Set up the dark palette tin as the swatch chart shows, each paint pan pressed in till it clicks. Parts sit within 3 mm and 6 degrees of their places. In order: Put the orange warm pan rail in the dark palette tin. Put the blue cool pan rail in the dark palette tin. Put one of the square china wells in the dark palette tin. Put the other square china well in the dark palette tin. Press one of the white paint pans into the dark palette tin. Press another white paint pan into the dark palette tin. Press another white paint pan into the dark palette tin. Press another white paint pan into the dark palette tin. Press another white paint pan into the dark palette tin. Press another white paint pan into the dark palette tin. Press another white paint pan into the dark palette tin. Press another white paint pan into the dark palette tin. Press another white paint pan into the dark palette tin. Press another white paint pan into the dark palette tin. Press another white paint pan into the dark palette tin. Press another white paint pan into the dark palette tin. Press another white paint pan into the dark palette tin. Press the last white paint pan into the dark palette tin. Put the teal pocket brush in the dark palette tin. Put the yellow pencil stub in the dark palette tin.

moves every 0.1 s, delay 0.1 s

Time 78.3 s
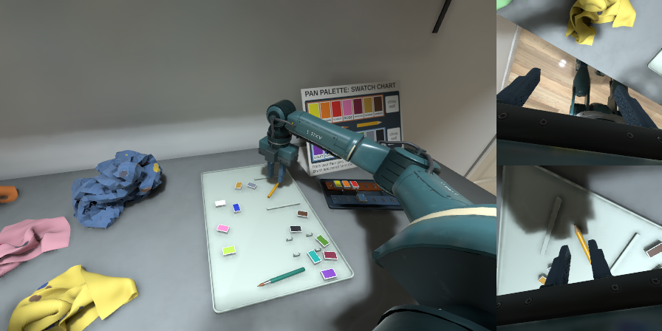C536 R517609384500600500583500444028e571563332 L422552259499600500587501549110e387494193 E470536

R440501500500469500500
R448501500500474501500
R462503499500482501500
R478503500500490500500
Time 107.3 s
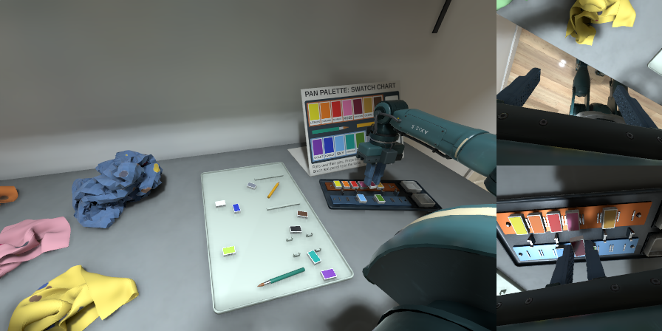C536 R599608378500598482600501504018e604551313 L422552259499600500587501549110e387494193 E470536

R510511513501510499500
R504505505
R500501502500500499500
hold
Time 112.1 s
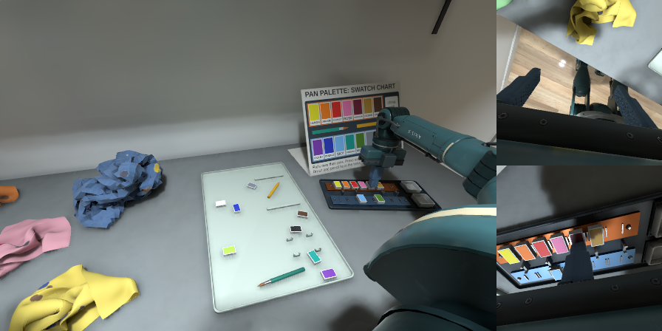C535 R602614380499599484600500495000e604553314 L422552259499600500587501549110e387494193 E470536

hold
hold
hold
hold
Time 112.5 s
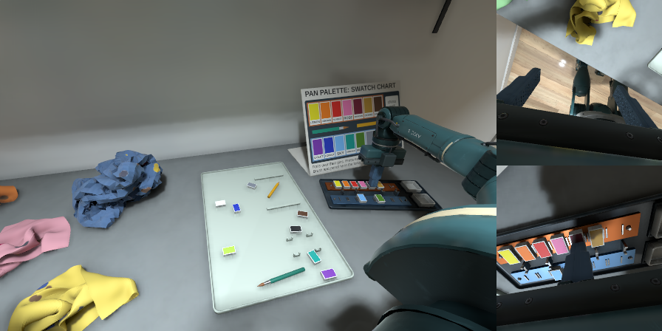C536 R601614380499599483600500496000e603553314 L422552259499600500587501549110e387494193 E470536

hold
R493492496
R483485492501501500500
R465487484503503500500
R449494476504505500500
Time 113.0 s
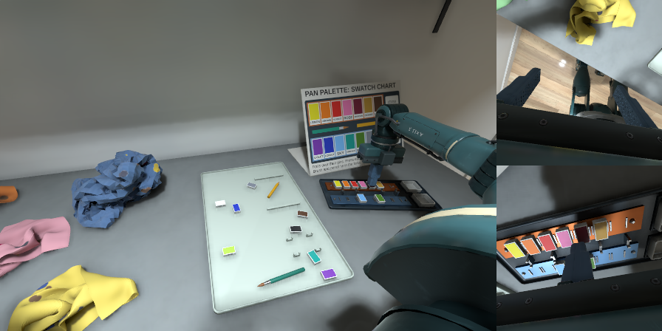C536 R596610378499599484600500494000e607550310 L422552259499600500587501549110e387494193 E470536

R440499472504506500500
R438500471504507500540
R437501471505507500500
R438501472505507500500
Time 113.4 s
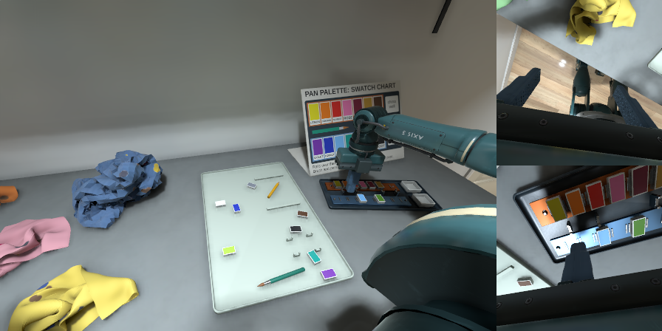C536 R571609366499600491599499486006e610546307 L422552259499600500587501549110e387494193 E470536

R439500472505506500500
R442500474505506500500
R453502479503505500500
R467503486502503500500
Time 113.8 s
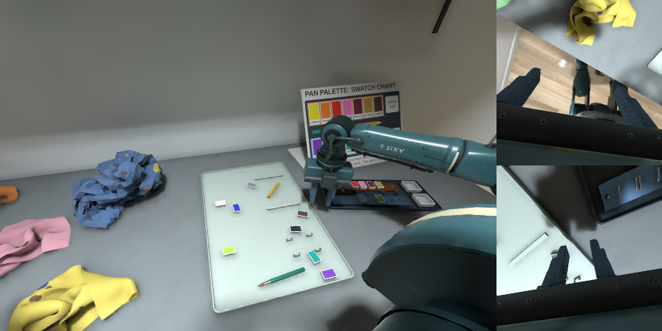C536 R546609355500600499597500477040e606553311 L422552259499600500587501549110e387494193 E470536

R484503493
R495501498
hold
R500500500
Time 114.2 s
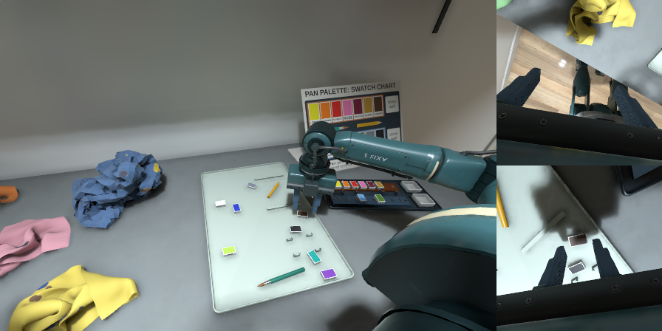C536 R539610352500600500597500475040e604555313 L422552259499600500587501549110e387494193 E470536

hold
Re501492501
Re502488501
Re500489502
Re500489502
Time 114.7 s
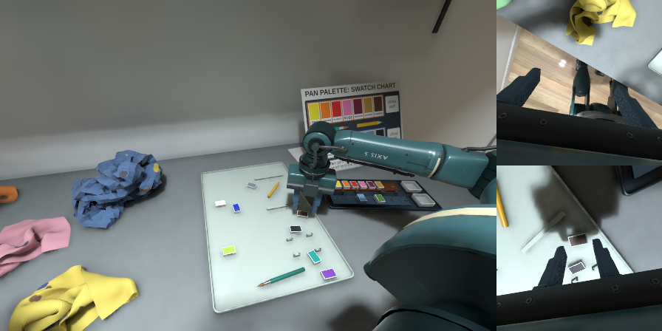C536 R539610352500600500597500475040e604551314 L422552259499600500587501549110e387494193 E470536

hold
Re501490501
R500501499
R500500500e501491501
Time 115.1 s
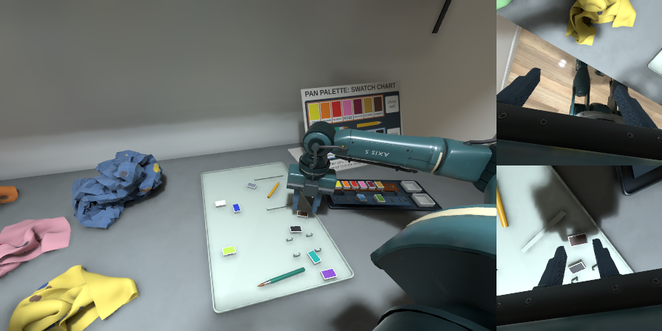C536 R539610352500600500597500475040e604548314 L422552259499600500587501549110e387494193 E470536

Re501491501
hold
Re500493502
Re499490502
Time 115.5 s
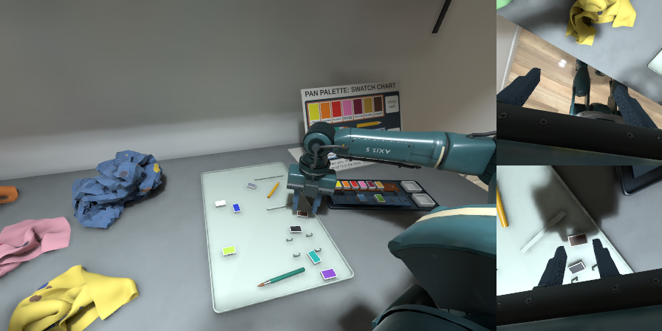C536 R539610352500600500597500475040e604544314 L422552259499600500587501549110e387494193 E470536

hold
Re499491501 Le500500500
hold
hold
